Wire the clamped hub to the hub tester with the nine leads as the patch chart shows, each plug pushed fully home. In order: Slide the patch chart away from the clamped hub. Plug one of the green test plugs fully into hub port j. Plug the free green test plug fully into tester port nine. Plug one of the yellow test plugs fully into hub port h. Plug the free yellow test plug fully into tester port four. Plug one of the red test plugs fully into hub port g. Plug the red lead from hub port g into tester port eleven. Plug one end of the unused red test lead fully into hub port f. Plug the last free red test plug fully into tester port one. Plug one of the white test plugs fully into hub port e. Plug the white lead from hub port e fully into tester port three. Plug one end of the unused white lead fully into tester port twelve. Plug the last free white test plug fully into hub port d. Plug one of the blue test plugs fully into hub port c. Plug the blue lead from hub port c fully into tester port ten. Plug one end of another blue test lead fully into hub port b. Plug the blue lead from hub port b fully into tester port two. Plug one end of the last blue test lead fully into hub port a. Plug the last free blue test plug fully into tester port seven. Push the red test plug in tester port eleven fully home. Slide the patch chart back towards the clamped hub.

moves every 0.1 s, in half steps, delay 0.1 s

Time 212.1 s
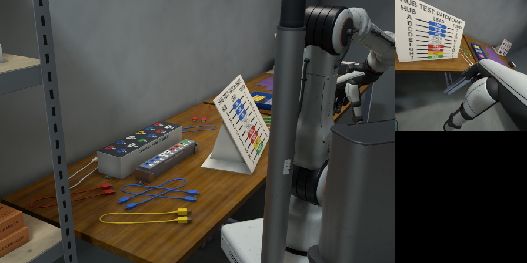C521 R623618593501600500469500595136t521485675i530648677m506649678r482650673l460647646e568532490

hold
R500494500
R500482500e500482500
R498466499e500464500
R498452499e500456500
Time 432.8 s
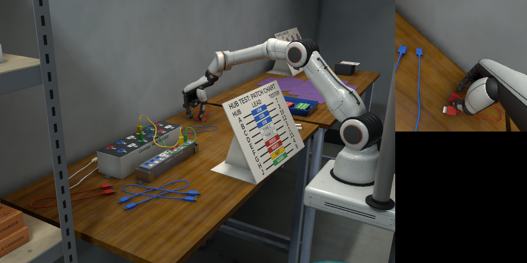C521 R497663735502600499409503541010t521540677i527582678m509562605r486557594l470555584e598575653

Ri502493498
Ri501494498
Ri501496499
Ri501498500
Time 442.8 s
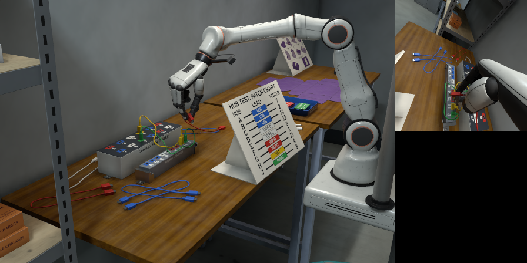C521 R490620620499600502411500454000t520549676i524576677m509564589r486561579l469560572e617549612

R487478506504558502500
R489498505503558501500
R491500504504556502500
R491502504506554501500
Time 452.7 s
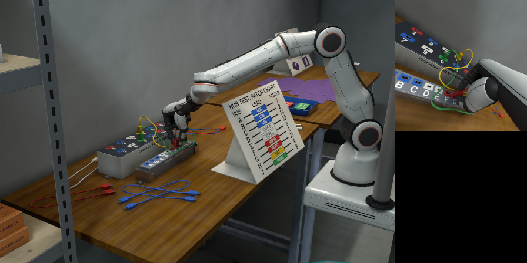C521 R480651623499599513431490572000t517552675i527577678m509564589r486561579l469560572e604554602

R504514499499498506500
R504514499
hold
hold
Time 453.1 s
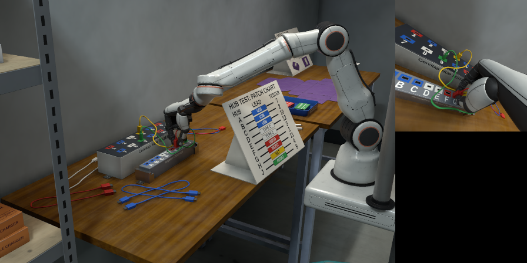C521 R480651623496599513431488571000t517553675i527578678m509564589r486561579l469560572e606554602

R503510501
R503504501500500500500t506518495i500480492
R503500501t506517495i500481492
R504496499
Rt506517495i502481493
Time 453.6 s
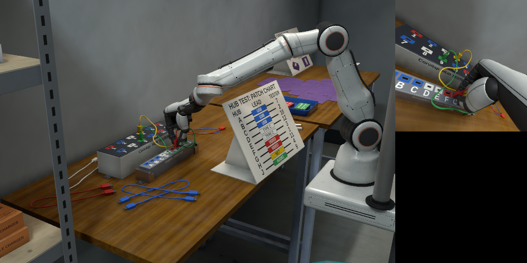C521 R480651623496599513431488571000t517552676i524578678m509564589r486561579l469560572e606554602

Ri502482493
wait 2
Rt506515496i503484494m500500501r500500501l501499501
R503496501t506506498i501495497m500500503r500497504l501498505
Rt505495500i499507499m500500508r500499507l501497509
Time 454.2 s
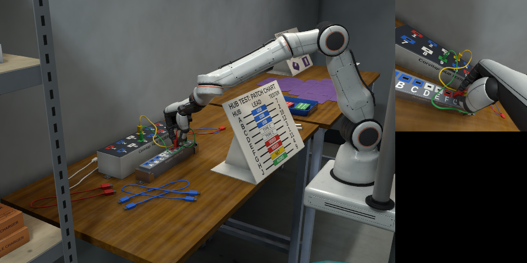C521 R480651623496599513431488571000t517552676i523578678m509564590r486561580l469559573e606553602

Rt505492501i498511500m500498509r500498508l501498507
Rt504491501i498512500m499499508
Ri499507501m499500506r500500503l500500502
Rm499500507r500500503l500500502
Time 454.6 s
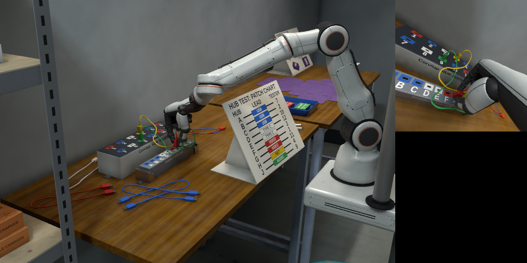C521 R480650623496599513431488571010t522544676i522589678m509562600r486558589l469556581e606553602

Ri500500501m500500508r500500503l500500502
Ri500499500m500500508r500500503l501500502
R504500502t500499501r500499502
Rr500499502l501499501
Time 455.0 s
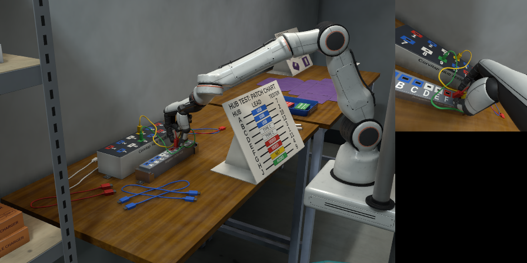C521 R480650623496599513431488571012t522543676i522590678m509562609r486558592l469556583e606553602

Rm500499501l500499501
R503498501
Rt499499500
R499492498t499499500m499500497
R498484497
R497474495m500500496
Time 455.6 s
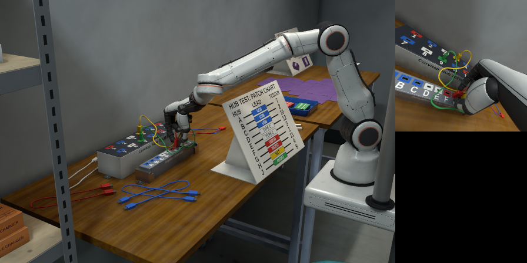C521 R480649623496599513431488571012t521542677i522590678m508562609r486557594l469555584e606553602

R495466493t500501500
R493454493
R492440491m500500499
R492424491
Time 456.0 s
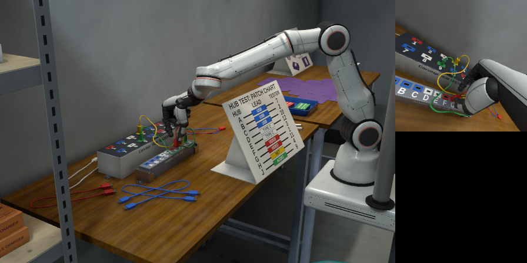C521 R478641621496599513431488571011t521543677i522589678m509562606r486557594l469555584e607553602

R495418493
R497418495
R498430497
R501454497
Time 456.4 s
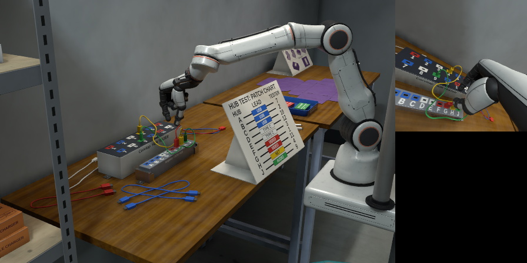C521 R477624620496599513431487571011t521543677i522589678m509562606r486557594l469555584e608552602

R502480499
hold
hold
hold
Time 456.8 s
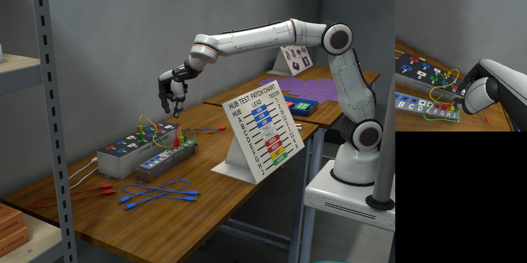C521 R476620619496599513431488571011t521543677i522589678m509562606r486557594l469555584e608552601

R499524503498496494500t500501500i500499500
R499554506494490487500
R498580508492488484500
R500584510493488486500
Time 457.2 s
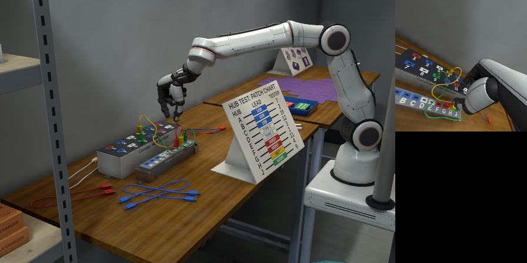C521 R476628620502599511427494568010t521544677i522588678m509562606r486557594l469555584e604554602

R504568509496492491500
R507542510
R506514505
hold
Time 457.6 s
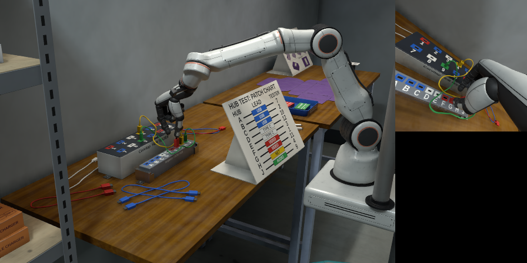C521 R477641622508599508424501565010t522544677i522588678m509562606r486557594l469555584e602556603

hold
hold
R505508504
R507518507
